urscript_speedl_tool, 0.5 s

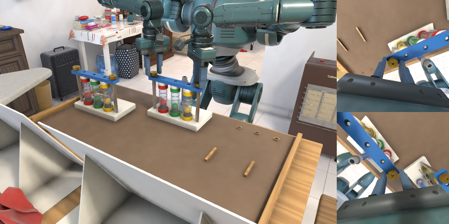R -54 337 923, 0 100 0, -86 -1 -52, 35. L 101 338 822, 0 100 0, -32 0 95, 35. Base. Camera 526, 0 48 88, 100 0 0

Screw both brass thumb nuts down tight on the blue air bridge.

speedl(in_tool([0.000, 0.000, 0.000, -0.01, 0.00, -1.97]), a=5) # right
rq_move(174) # right
speedl(in_tool([0.001, 0.001, 0.000, 0.00, 0.00, -1.58]), a=5) # left
rq_move(255) # left
set_base([0.000, 0.000, 0.000])
